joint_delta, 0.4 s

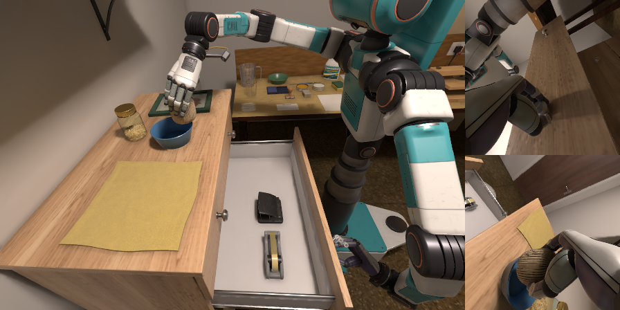R joints 112 11 -88 73 100 -55 -35, 625 137 510, 43 0 -90, 1 100 0, 65, tips 14 7 123, 21 87 123, 4 87 123, -13 82 120, -28 82 106. L joints 10 61 -108 73 59 107 -86, 179 350 65, 100 -1 -5, -1 91 -42, 16, tips 17 -33 121, 23 -64 123, 4 -63 122, -12 -58 120, -28 -60 108. Torso joints 312. Camera 421 696 796, 10 -75 -65, -99 -6 -8

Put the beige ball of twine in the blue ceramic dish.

R462442525346516483384485t500531494i499482500m500487498r500496500l500500500 L496501498500501503501485t505462478i497526490m500513495r500500500l500500500
